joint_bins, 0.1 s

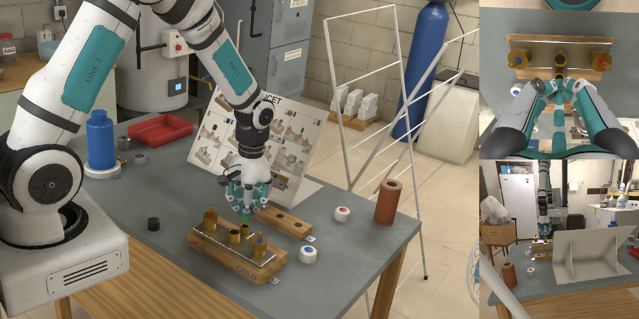R joints -3 26 116 0 37 -48, 532 22 975, 0 0 -100, 64 77 0, 7, tips 0 -11 147, 11 -4 147, 7 10 147, -7 9 147, -10 -3 147. Torso joints 756. Base. Camera -124 -728 1609, 57 69 -45, 79 -61 6

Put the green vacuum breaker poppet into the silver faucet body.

128 128 128 128 128 128 0 128 128 128 128 128 128 128 128 128 128 128 128 128 128 128 128 128 128 128
